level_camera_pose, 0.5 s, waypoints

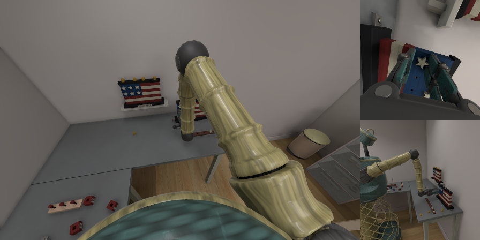R 5 619 726, -19 1 98, 0 -100 1, 31. Base. Head -12 44. Camera 727, 0 69 72, 100 0 0
R501655432481501598500400501031 B500500500 E500500

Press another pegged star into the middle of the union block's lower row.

R503655427482502598499400502031
